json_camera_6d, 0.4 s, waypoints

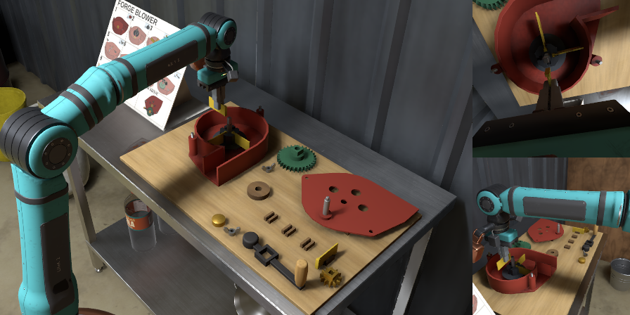R -49 -152 1499, 0 78 62, -73 43 -53, 2. Base. Camera 959, 0 -78 -63
{"arm": {"position": [-0.049, -0.152, 1.499], "rotation": [0.679, 0.456, -0.575, -0.734, 0.426, -0.528], "gripper": 0.002}, "base": [0.000, 0.000, 0.000]}

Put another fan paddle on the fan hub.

{"arm": {"position": [-0.048, -0.126, 1.519], "rotation": [0.677, 0.459, -0.575, -0.736, 0.427, -0.525], "gripper": 0.000}, "base": [0.000, 0.000, -0.001]}
